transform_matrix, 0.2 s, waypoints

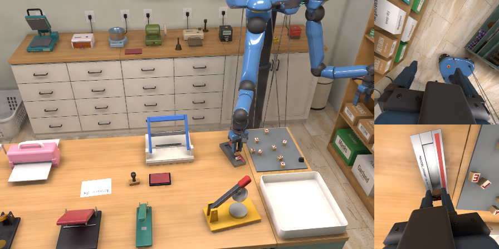R 469 -551 75, 0 0 -100, 9 100 0, 25. L 451 395 101, 0 0 -100, 0 -100 0, 94. Base. Camera 1580 -1398 1266, -72 36 -60, 44 90 0
right matrix: -0.996 0.091 0.001 0.469 0.091 0.996 0.000 -0.551 -0.001 0.000 -1.000 0.075; gripper: 0.025
left matrix: 1.000 0.000 0.000 0.451 0.000 -1.000 0.000 0.395 0.000 0.000 -1.000 0.101; gripper: 0.094
base: 0.000 0.000 0.000

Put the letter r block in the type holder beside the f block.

right matrix: -0.996 0.089 0.002 0.469 0.089 0.996 0.000 -0.551 -0.002 0.000 -1.000 0.070; gripper: 0.000
left matrix: 1.000 0.000 -0.001 0.451 0.000 -1.000 0.000 0.395 -0.001 0.000 -1.000 0.101
